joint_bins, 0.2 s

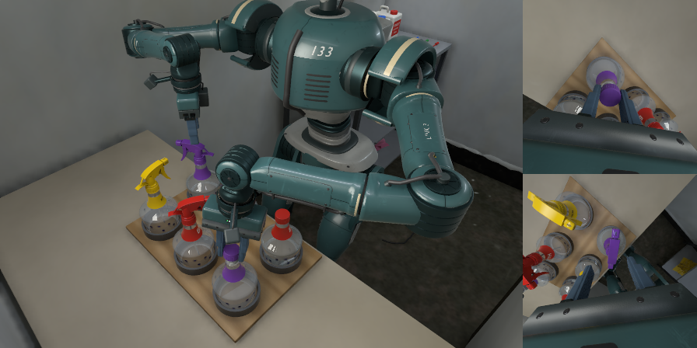R joints 85 48 -73 131 -84 102 121, 325 -160 252, 0 -1 -100, -62 -79 0, 60. L joints 83 39 -88 105 -102 85 97, 470 136 170, 14 -2 -99, 50 -86 9, 32. Torso joints 436. Base. Camera 730 486 748, -53 -54 -65, -70 71 -1

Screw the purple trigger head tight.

128 128 128 129 128 128 128 140 122 126 135 124 127 133 213 1 128 128 128 128
